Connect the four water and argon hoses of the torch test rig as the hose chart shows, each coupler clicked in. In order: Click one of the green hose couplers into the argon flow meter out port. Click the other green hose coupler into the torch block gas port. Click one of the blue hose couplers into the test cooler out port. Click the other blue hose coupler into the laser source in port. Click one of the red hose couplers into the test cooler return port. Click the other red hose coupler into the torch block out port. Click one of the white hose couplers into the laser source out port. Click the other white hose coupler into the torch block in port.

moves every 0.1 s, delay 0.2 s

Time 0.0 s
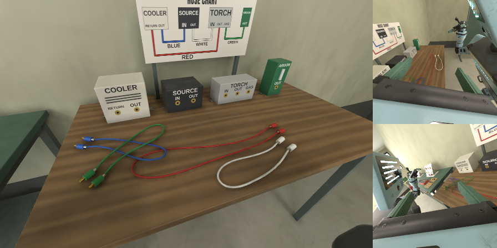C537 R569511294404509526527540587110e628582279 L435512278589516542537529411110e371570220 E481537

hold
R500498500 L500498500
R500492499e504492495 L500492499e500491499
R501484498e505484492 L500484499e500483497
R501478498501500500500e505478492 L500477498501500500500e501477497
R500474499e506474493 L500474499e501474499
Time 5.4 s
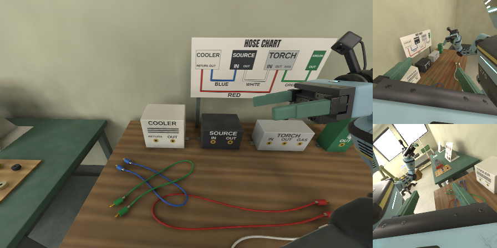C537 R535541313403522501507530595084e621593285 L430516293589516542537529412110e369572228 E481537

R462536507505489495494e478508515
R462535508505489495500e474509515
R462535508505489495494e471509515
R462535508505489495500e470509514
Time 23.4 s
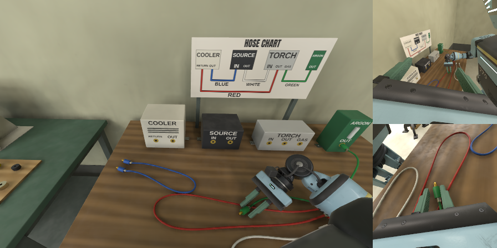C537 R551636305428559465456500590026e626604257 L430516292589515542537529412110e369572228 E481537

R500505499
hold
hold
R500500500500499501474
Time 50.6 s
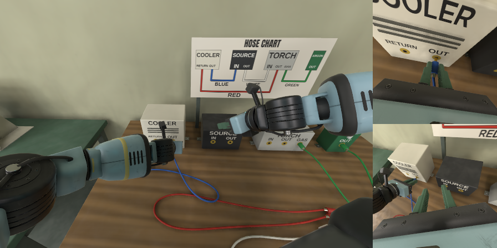C537 R536585358461564566586500551032e622520292 L484624377502564577600500497016e433561283 E481537

L499499512
L499499513
L499500515
L499500514
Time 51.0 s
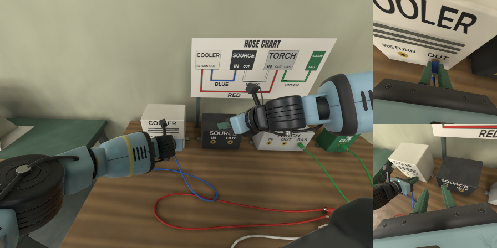C537 R536585358461564566586500551032e622520293 L485625380502565576600500497016e437562283 E481537

hold
L498499507
L498499503
L498499500e496496500
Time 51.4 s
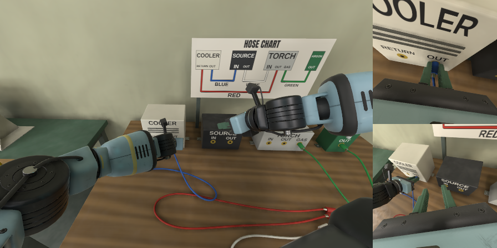C537 R536585358461564566586500551032e622520293 L485625381502565576600500497016e439563284 E481537

L499499499e498496500
L499499499
hold
hold
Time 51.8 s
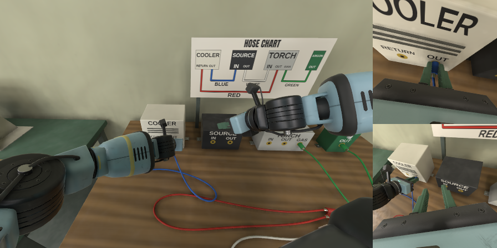C537 R536585358461564566586500551032e622520292 L484625380502564577600500497016e437562283 E481537

L499499500500500500516
L500499501
hold
hold
L500501500
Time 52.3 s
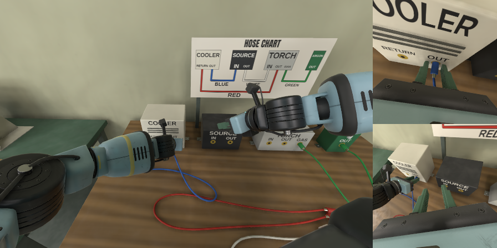C537 R536585358461564566586500551032e622520292 L484624381502564577600500497032e437562283 E481537

hold
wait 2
L500494493
L499487485
L495478476
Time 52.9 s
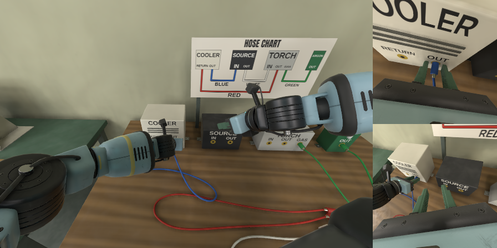C537 R536585358461564566586500551032e622520292 L484625381502564577600500497032e437562283 E481537

L491473469
L481471467500499500500e462471492
L471474467500498500500e459472488
L463477469499498500500e457476484
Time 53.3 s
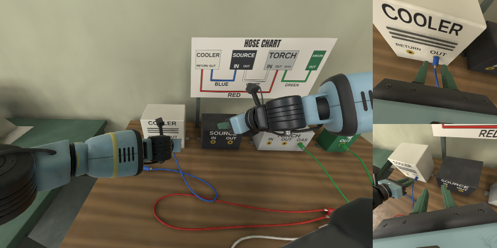C537 R536585358461564566586500551032e622520292 L483616371502564577600500497032e426554282 E481537

L460479472499498500500e457479480
L458480473499498500500e459481477
L458480473499498500500e460482474
L457481473499498500500e462483471
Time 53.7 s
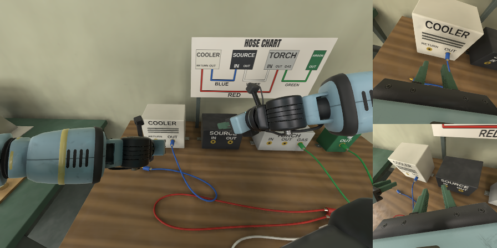C537 R536585358461564566586500551032e622520292 L468605357500564577600500499032e408543275 E481537

L457483473500497500500e463484468
L456483473
L456486472499498500500
L456486472499498500500e467490458
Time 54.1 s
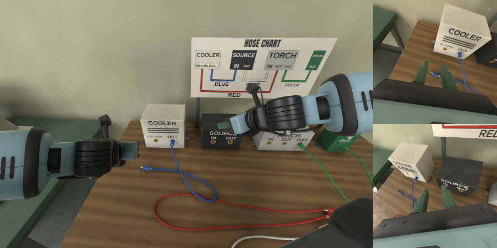C537 R536585358461564566586500551032e622520292 L450597346498564577600500503032e391536262 E481537

L457488472499497500500e469493456
L457489472500497500500e472496454
L456491471500498500500e474499450
Re501503500 L456490472500498500500e477502448
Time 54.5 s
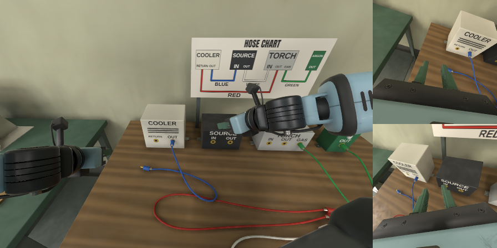C537 R536585358461564566586500551032e622520292 L431591333496564577600500506032e376532245 E481537

L456492472500498500500e481506448
L459492474500498500500
L463490477500498500500
L472495482
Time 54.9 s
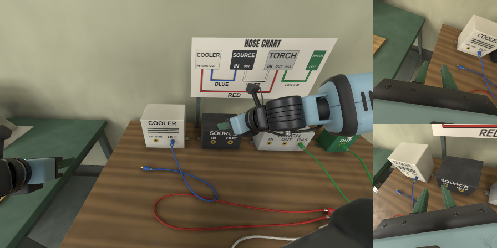C537 R536585357461564566586500551032e623520292 L412587320493564576600500509032e366533222 E481537

L481497488500499500500
L491498495
L497500499
hold
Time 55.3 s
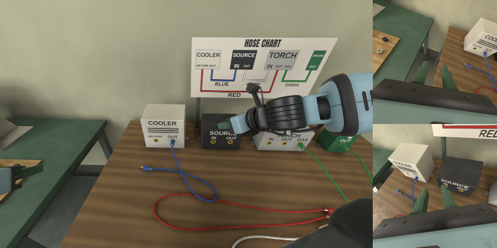C537 R536585358461564566586500551032e623520292 L399584312492564576599499511032e363538205 E481537

hold
hold
B498498498
B496493494
B493488489
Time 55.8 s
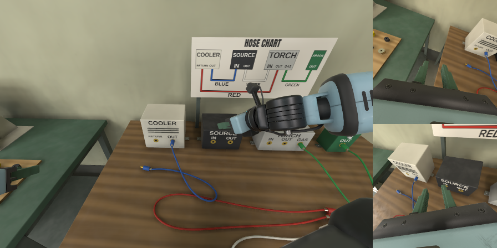C537 R536585358461564566586500551032e623520292 L398584312492564576599500511032e362538204 E481537

B490483484
B487478481
B484474478
B482472474
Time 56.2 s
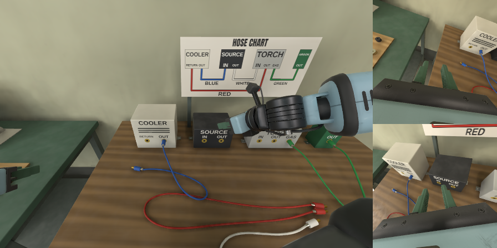C537 R536585357462564566586500550032e621520293 L398584312492564576599499511032e361538204 E481537

B480469471
B479466470
B478465469
B478464467
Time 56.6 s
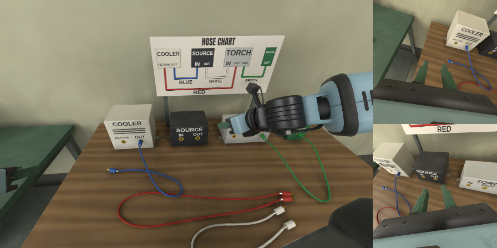C537 R536585358461564566586500551032e620520294 L398584312492564576599499511032e361538203 E481537

B478464467
B478464468
B478466469
B479468470
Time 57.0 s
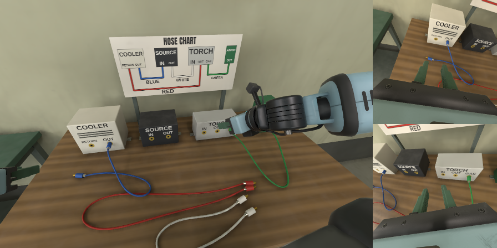C537 R536585358461564566586500551032e619520294 L398584312492564576599500511032e360538203 E481537

B481470473
B484473476
B486477479
B488481482
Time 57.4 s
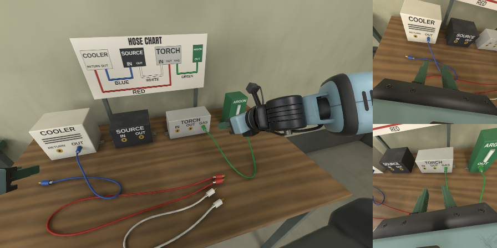C537 R536585358461564566586500551032e620520294 L398584312492564576599500511032e361538204 E481537

B491485487
B494490491
B497495496
hold
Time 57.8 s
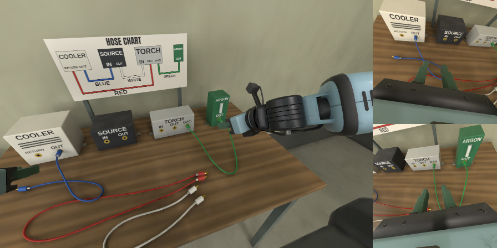C537 R536585358461564566586500551032e621520293 L398584312492564576599500511032e361538205 E481537

hold
hold
hold
L500500500
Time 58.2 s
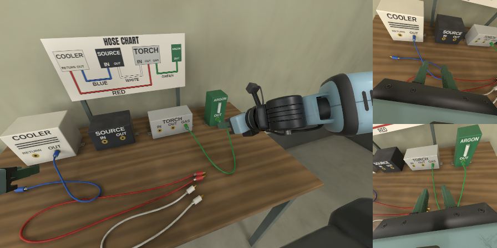C537 R536585358461564566586500551032e623520292 L398584312492564576599500511032e363538205 E481537

L497502502500497500500
L493505504500493500500
L490509506501489500500
L487511508501485500500
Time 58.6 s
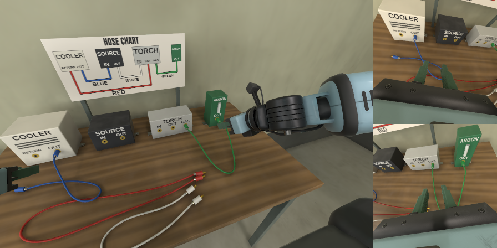C537 R536585358461564566586500551032e623520292 L397585312489564576599500514032e362538205 E481537

L484513508500482501500
L483514509500481501500e504497526
L483514509501481501500e504498525
L483514509501481501500e505501526
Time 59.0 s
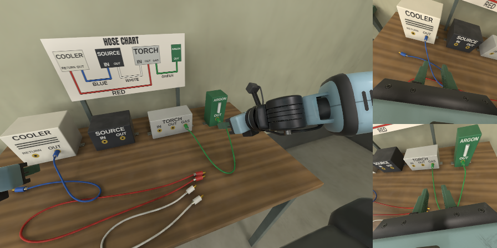C537 R536585358461564566586500551032e623520292 L391590315471563572593500537032e363538213 E481537

L483514508501481501500e506501526
L483514508501481501500e507502526
L483514508500481501500e508503526
L483514508500481501500e509504526
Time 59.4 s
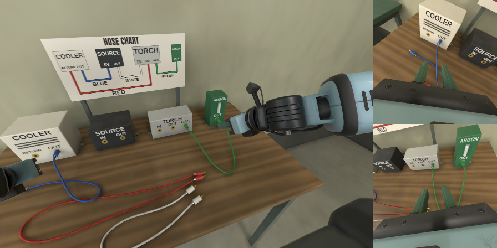C537 R536585358461564566586500551032e623520292 L384596319452562562579500562032e366538224 E481537

L483514507500481501500e511505527
L483514507500481501500e512507527
L484513507501481501500e512509525
L484514506501482501500e513509524
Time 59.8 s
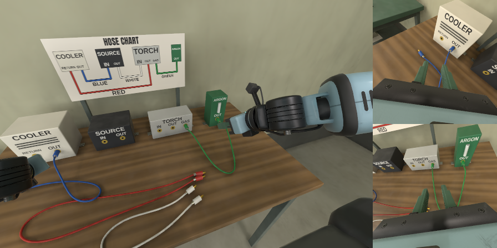C537 R536585358461564566586500551032e623520292 L376602322435561546558500581032e370540236 E481537

L484514507500482501500
L484514507500481501500
L485514507500481501500
L485513506500482502500
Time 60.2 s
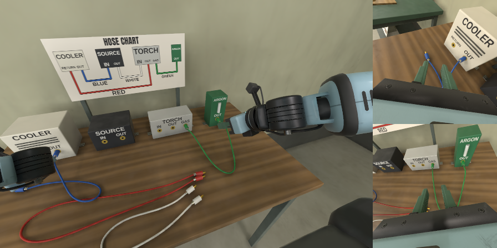C537 R536585358461564566586500551032e623520292 L369608325424560527533500594032e376544247 E481537

L485513506500482502500
L485514506500482501500
L485518506500483501500
L484520505500485501500
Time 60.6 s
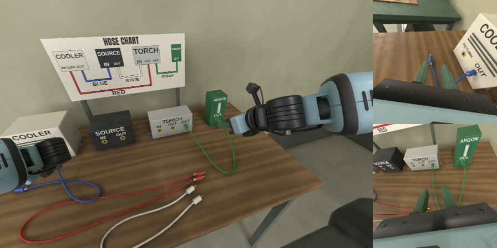C537 R536585358461564566586500550032e623520292 L363614328419558504505500600032e383551257 E481537

L487520502500491501500
L491516500
L495509499
L498503499
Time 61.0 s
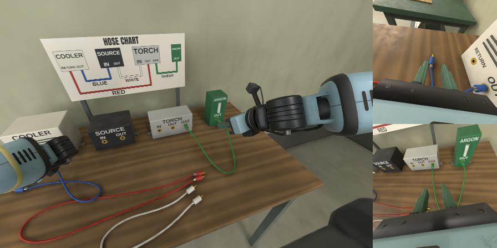C537 R536585357461564566586500551032e623520292 L357622329419558489487500599032e392560264 E481537

hold
hold
L494504498
L488508496
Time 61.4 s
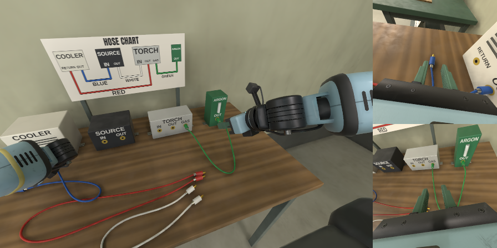C537 R536585358461564566586500551032e623520292 L356624329419558490487500599032e392561265 E481537

L485512494500499500500
L484513494
L486513496
L489512497
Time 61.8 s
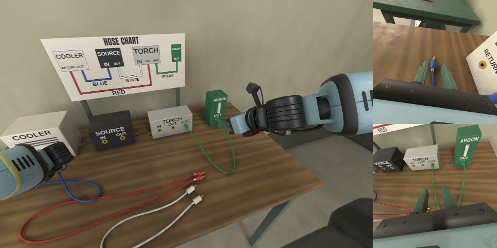C537 R536585358461564566586500551032e623520292 L351628327419558489486500599032e392563264 E481537

L493513498
L495511499
L498507500
hold
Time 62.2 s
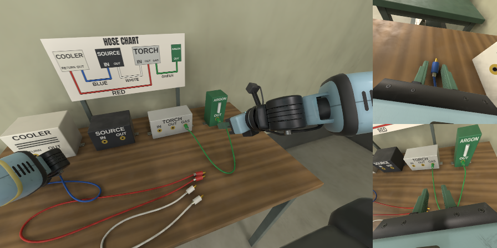C537 R536585358461564566586500551032e623520292 L347633326419557489486500599032e392567263 E481537

hold
L501499500500500500468
hold
L500500500
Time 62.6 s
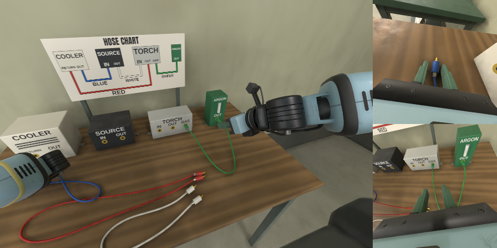C537 R536585358461564566586500551032e623520292 L347634326419557489486500599032e392568263 E481537

hold
hold
hold
L500492501
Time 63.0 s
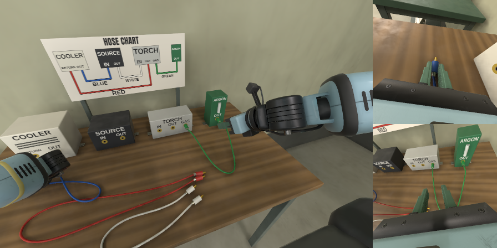C537 R536585358461564566586500551032e623520292 L347634326419557489486500599016e392568263 E481537

L501481501500501500500
L506470504500504500500
L513466506500508499500e486471493
L521472510500513499500
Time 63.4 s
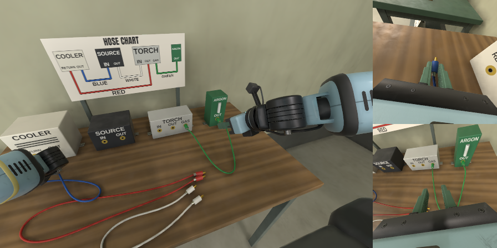C537 R536585358461564566586500551032e623520292 L347629326419557490488500599016e391565262 E481537

L527483513500516500500
L530492515500518500500
L530496516500518500500
L530498515500518500500
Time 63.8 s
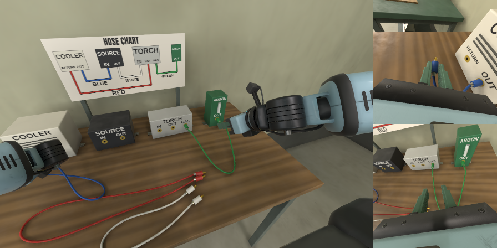C537 R536585358461564566586500551032e623520292 L357618331419558507509500600016e386555259 E481537

L530498515500518499500
L530498515500519499500
L531499515500519499500e500493500
L531499515500518500500e501493501
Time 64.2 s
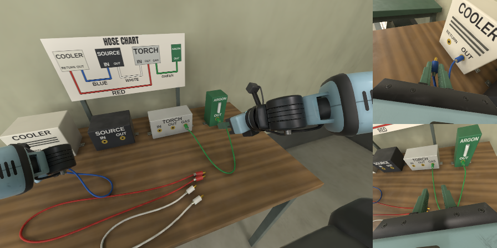C537 R536585357461564566586500551032e623520292 L370617338424558529535500594016e385552258 E481537

L532498515500518500500e501495501
L531500514500518499500e500496500
L530498515500519499500
L531499514500519499500
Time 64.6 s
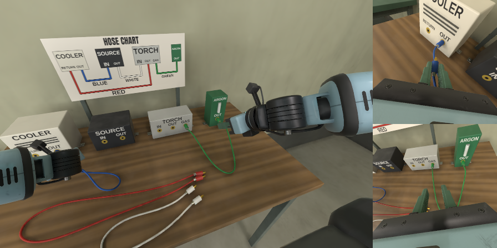C537 R536585357461564566586500551032e623520292 L383617345434558549560500580016e385550258 E481537

L531499514500518499500
L531499514500518500500
L531500515500519500500e504497504
L530502516500518499500e505497505
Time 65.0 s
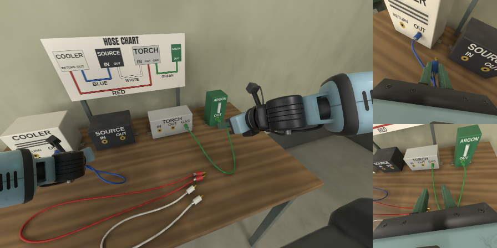C537 R536585358461564566586500551032e623520292 L396616351450558564579500561016e385549259 E481537

L528504519500517499500e507501507
L520512523499514499500
L510518527498510499500
L502519523
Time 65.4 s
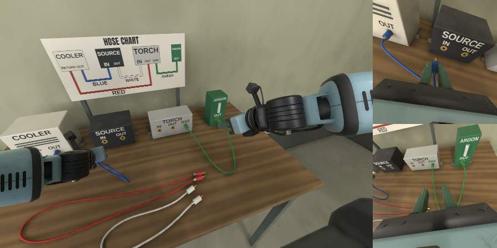C537 R536585358461564566586500551032e623520292 L409617359469558575592500538016e387548261 E481537

L498514515500502500500
L497507507
hold
hold
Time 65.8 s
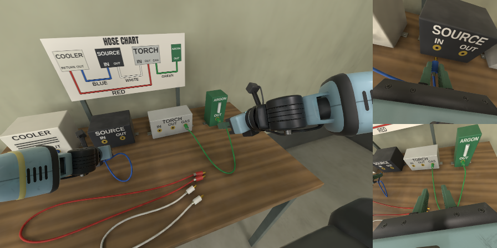C537 R536585357461564566586500551032e623520292 L409624368475560576595500532016e393554265 E481537

L500500500
hold
hold
hold
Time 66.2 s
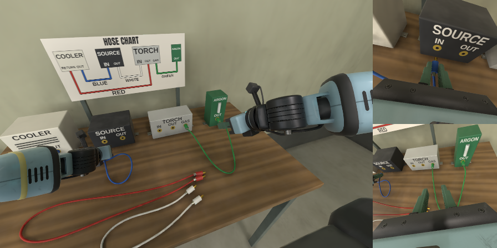C537 R536585357461564566586500551032e623520292 L409625368475560576595500532016e393554266 E481537

L497498507499500500500
L495496515498500499500
L495496516
L496498512e510498508
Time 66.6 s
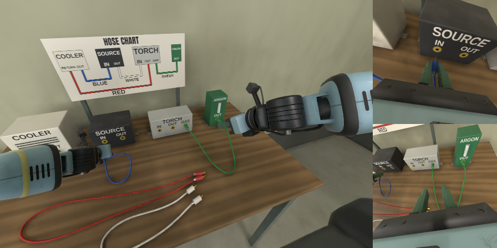C537 R536585358461564566586500551032e623520292 L408624370475561575595500532016e394554266 E481537

L496499510
L496499510
L496501510
L496500512
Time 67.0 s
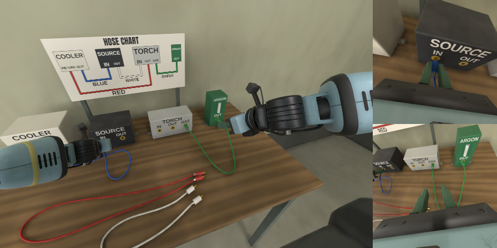C537 R536585358461564566586500551032e623520292 L406623375476562575595500531016e398554269 E481537

L495500513
L495500514
L495500513
L496499509
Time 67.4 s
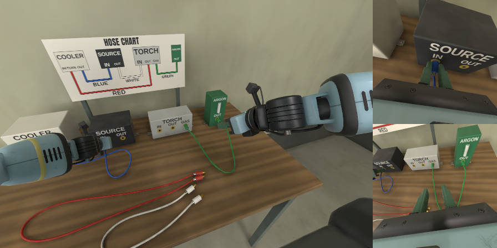C537 R536585358461564566586500551032e622520293 L405623379476563574595499532016e400555272 E481537

L497499505502500501500
L498499502
L500499499
L500499498
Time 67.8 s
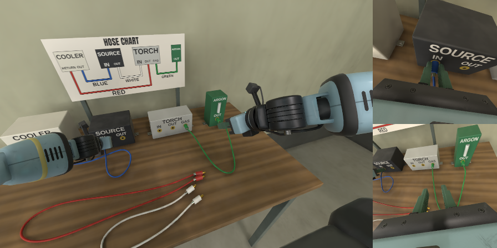C537 R536585358461564566586500551032e622520292 L405624378475562574595500532016e401555271 E481537

L501498498
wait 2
L501499499500500500516
L501500500
hold
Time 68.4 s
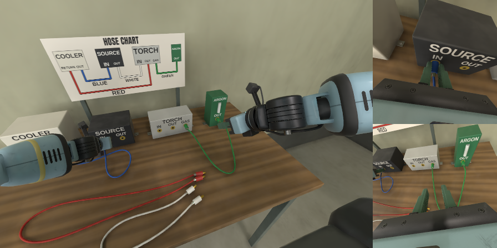C537 R536585358461564566586500551032e623520292 L406624378475562575595500532016e400555270 E481537

hold
hold
hold
hold
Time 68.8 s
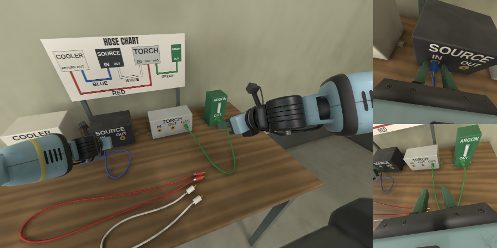C537 R536585358461564566586500551032e623520292 L406624378475562575595500532032e400555271 E481537

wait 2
L500499501e496509497
L500499501501500500500e493517494
L500500500e493519493
Le495518494
